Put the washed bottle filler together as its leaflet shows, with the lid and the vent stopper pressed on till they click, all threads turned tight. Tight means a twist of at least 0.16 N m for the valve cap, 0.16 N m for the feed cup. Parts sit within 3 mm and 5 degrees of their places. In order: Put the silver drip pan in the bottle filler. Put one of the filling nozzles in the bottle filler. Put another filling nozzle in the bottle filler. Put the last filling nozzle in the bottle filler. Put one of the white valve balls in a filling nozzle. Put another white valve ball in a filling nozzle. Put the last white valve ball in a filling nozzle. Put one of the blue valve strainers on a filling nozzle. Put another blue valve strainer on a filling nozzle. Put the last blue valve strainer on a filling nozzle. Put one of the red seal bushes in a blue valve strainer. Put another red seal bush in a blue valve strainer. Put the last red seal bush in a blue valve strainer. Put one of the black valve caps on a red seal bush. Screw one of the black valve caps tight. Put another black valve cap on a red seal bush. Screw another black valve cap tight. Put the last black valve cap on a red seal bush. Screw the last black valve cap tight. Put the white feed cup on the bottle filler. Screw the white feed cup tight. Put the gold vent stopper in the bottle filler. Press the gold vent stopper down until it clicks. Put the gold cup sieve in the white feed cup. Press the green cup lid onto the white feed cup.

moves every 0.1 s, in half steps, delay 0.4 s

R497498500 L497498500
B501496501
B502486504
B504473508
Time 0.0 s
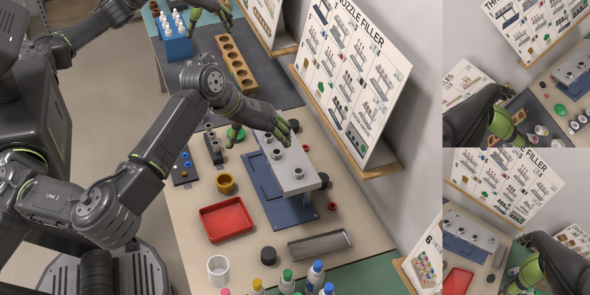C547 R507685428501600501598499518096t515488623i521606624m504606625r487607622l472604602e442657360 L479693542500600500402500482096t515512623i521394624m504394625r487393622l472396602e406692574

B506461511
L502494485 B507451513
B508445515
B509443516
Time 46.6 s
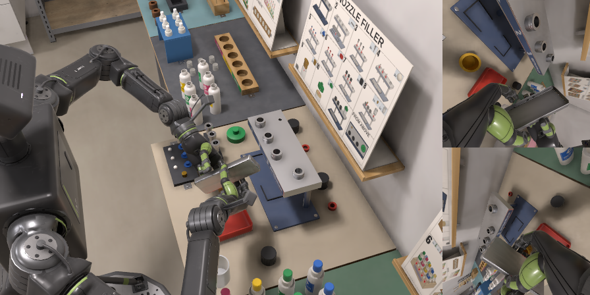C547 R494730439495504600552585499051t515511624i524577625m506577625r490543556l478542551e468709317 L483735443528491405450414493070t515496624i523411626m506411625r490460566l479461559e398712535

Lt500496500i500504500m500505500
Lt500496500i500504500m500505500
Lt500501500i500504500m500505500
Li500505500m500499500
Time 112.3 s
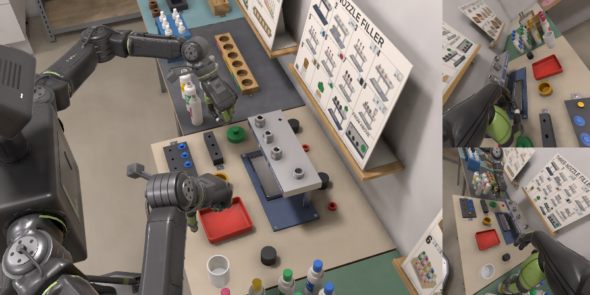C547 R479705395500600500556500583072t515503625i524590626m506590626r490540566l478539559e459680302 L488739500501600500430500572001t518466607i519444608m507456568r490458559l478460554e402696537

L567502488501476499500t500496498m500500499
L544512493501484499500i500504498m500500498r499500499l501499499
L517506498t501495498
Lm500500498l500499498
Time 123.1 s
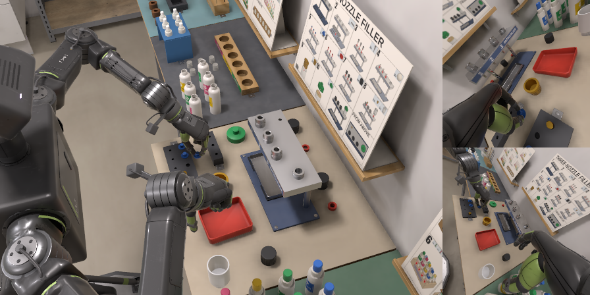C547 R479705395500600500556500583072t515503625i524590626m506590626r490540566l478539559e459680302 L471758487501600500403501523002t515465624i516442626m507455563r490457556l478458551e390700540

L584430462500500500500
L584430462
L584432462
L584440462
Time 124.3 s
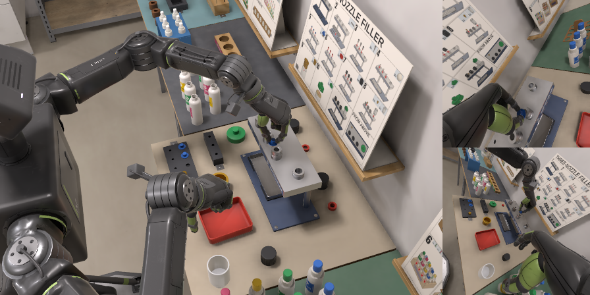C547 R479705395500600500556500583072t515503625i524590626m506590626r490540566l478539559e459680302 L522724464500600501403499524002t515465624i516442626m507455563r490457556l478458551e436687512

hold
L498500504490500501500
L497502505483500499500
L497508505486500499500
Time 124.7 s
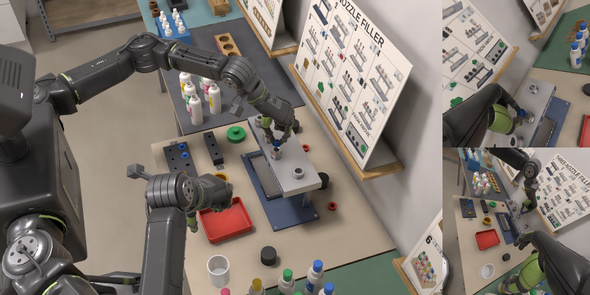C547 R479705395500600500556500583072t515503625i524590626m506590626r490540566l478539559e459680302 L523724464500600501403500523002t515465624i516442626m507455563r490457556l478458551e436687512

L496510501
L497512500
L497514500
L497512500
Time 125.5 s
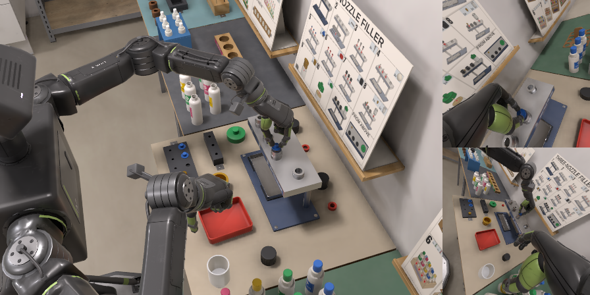C547 R479705395500600500556500583072t515503625i524590626m506590626r490540566l478539559e459680302 L522729464500600492403502523002t515465624i516442626m507455563r490457556l478458551e434691514

hold
hold
hold
L496496501
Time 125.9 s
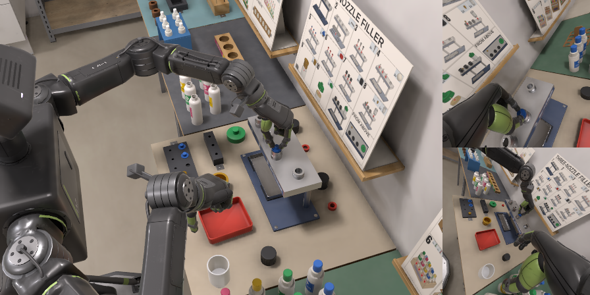C547 R479705395500600500556500583072t515503625i524590626m506590626r490540566l478539559e459680302 L523729464500600492403502524002t515465624i516442626m507455563r490457556l478458551e434692514

hold
hold
hold
hold
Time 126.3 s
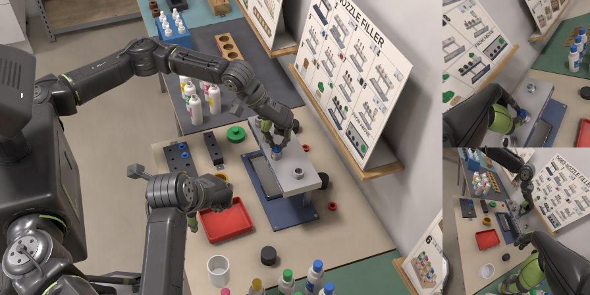C547 R479705395500600500556500583072t515503625i524590626m506590626r490540566l478539559e459680302 L523729464500600492403502524002t515465624i516442626m507455563r490457556l478458551e434692514

hold
hold
hold
hold
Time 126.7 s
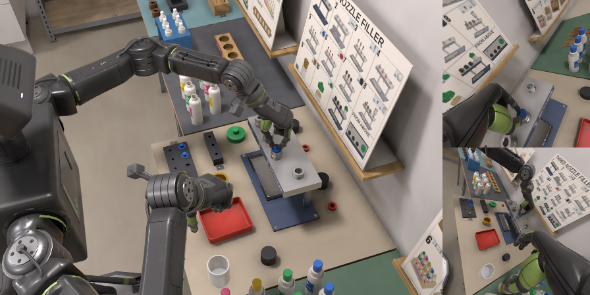C547 R479705395500600500556500583072t515503625i524590626m506590626r490540566l478539559e459680302 L522729464500600492403502524002t515465624i516442626m507455563r490457556l478458551e434692514

Lt501494499i501507498
Lt500498499i500502499
L497496500t500501500i500499500
Lt500503500i500497500
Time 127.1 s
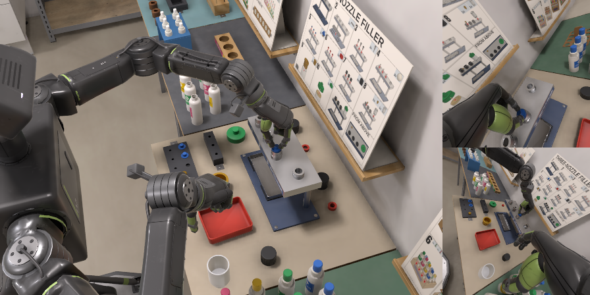C547 R479705395500600500556500583072t515503625i524590626m506590626r490540566l478539559e459680302 L522729464500600492403502524002t515465624i516442626m507455563r490457556l478458551e434692514

Lt500505500i499495500
Lt500506500i499494500m500502503r500502504l501502503
Lt500503500m500501503l500501503
Li500498500m500501507r500502507l500501504
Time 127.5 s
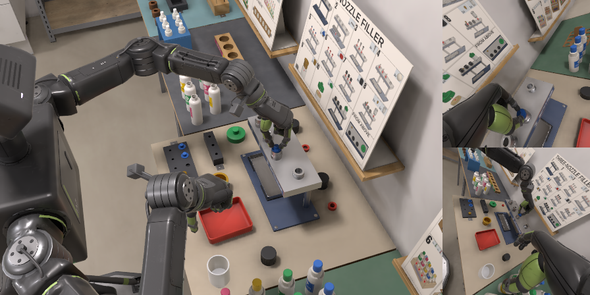C547 R479705395500600500556500583072t515503625i524590626m506590626r490540566l478539559e459680302 L522729464500600492403502523004t515467624i516440626m507455563r490457556l478458551e434692514

Lm500499505r500501504
Lm500500504r500500504
L496492501t500501500m500500502r500500502l500500502
L490476507m499500502r500500502
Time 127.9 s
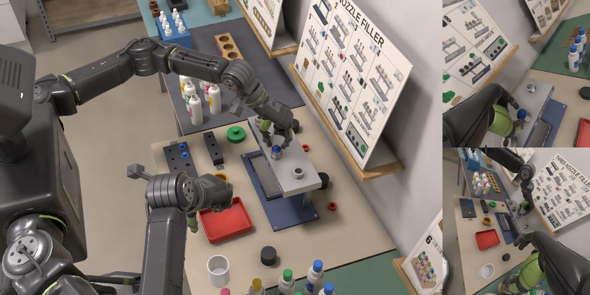C547 R479705395500600500556500583072t515503625i524590626m506590626r490540566l478539559e459680302 L522729464500600492403502524011t515472624i515434626m507456567r490459560l478459554e434692514

L477462513501498499500m499500502r500500502
L450472528501494499500m500500502l501500501
L423494542503490500500m500500502
L408518553503490500500m500500502r500501501e428502564
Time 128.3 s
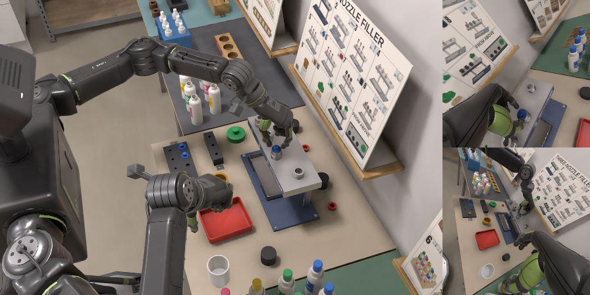C547 R479705395500600500556500583072t515503625i524590626m506590626r490540566l478539559e459680302 L521726465500600492403502523012t515472624i515434626m506456571r490459565l478460557e433691515

L405536553503490500500l500501501
L406550551503490500500
L411558547503490503500
L412562546503490503500l501500501
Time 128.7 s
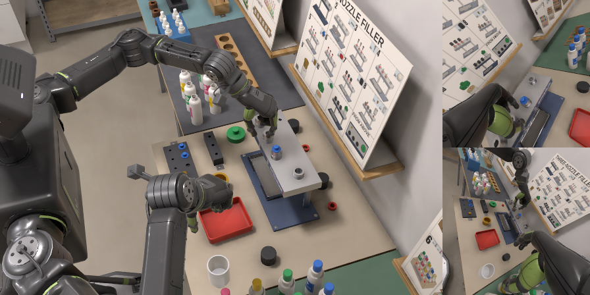C547 R479705395500600500556500583072t515503625i524590626m506590626r490540566l478539559e459680302 L505726474502600494401503517012t515472624i515434626m506457574r490460566l479460558e422690526

L414564545503492503500
L414564545504492502500
L414564545503492500500
L414562545503490500500
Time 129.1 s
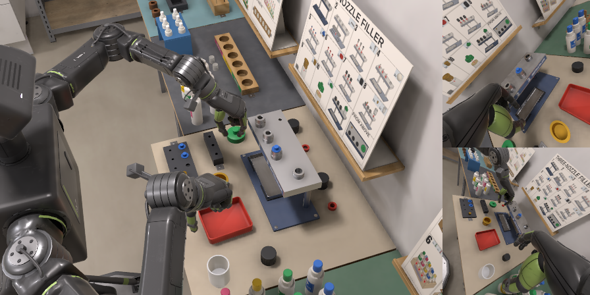C547 R479705395500600500556500583072t515503625i524590626m506590626r490540566l478539559e459680302 L489738483502600496401502510012t515472624i515434626m506457574r490460567l479461559e404694537

L415562543503490503500
L417566542503492503500
L424568538501492501500
L445564528501494501500
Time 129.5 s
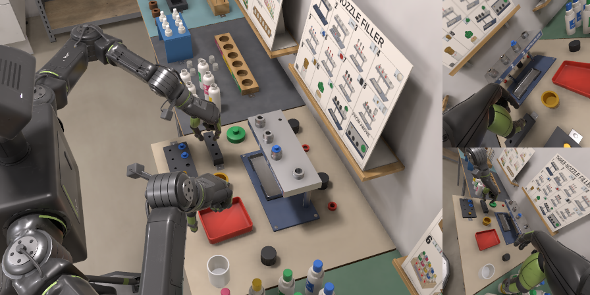C547 R479705395500600500556500583072t515503625i524590626m506590626r490540566l478539559e459680302 L471752493502600498400502503012t515472624i515434626m506457574r490460567l479460559e384698542

L466552517
L485530508
hold
L499498499
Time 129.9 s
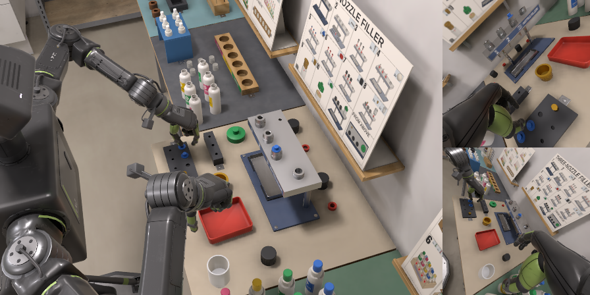C547 R479705395500600500556500583072t515503625i524590626m506590626r490540566l478539559e459680302 L455766501501600500400501498012t515472624i515434626m506457574r490460567l479460559e369697542

hold
L499500499
L501510499
L501522499
L501526499
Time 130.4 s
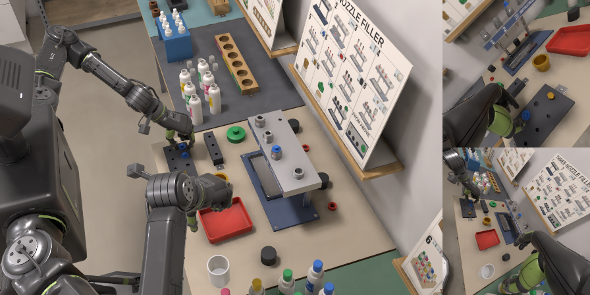C547 R479705395500600500556500583072t515503625i524590626m506590626r490540566l478539559e459680302 L454770502500600500400500498012t515472624i515434626m506457574r490460567l479460559e368698542

L499526499
L499514499
hold
L499498499501500499500
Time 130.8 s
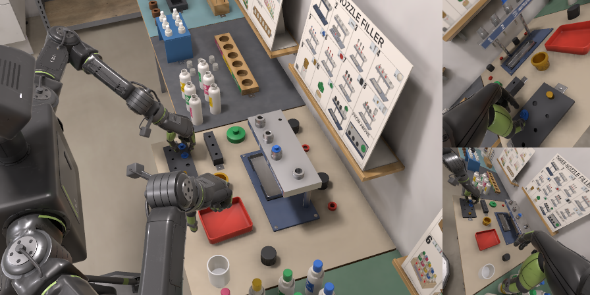C547 R479705395500600500556500583072t515503625i524590626m506590626r490540566l478539559e459680302 L454775502500600500400500498012t515472624i515434626m506457574r490460567l479460559e369700542

Lt500495500i500506500
hold
L500498500t500495500i501506500
Lt500496500i501506500
